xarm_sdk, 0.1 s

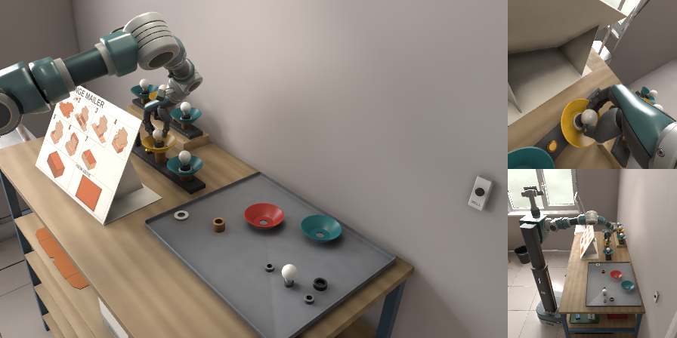R 372 -578 128, 0 1 -100, 81 59 0, 30, tips 15 24 125, 24 69 126, 6 70 126, -10 40 65, -21 39 59. Base. Camera -913 -231 787, 75 -41 -52, -46 -89 3
arm.set_servo_cartesian([371.9, -577.8, 128.2, 179.8, -0.7, 126.0])
arm.set_gripper_position(269)
arm.move_thumb(15.2, 24.0, 124.7)
arm.move_index(23.9, 68.8, 125.8)
arm.move_middle(6.0, 69.9, 125.7)
arm.move_ring(-10.0, 40.1, 65.4)
arm.move_little(-21.3, 39.0, 59.1)
base.move(0.0, 0.0, 0.0)

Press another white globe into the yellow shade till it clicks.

arm.set_servo_cartesian([372.1, -577.8, 128.4, 179.8, -0.8, 126.0])
arm.set_gripper_position(126)
arm.move_thumb(17.2, 46.6, 117.9)
arm.move_index(22.4, 57.3, 122.7)
arm.move_middle(6.0, 59.9, 121.9)
arm.move_ring(-10.0, 40.1, 62.9)
arm.move_little(-20.7, 39.0, 56.5)
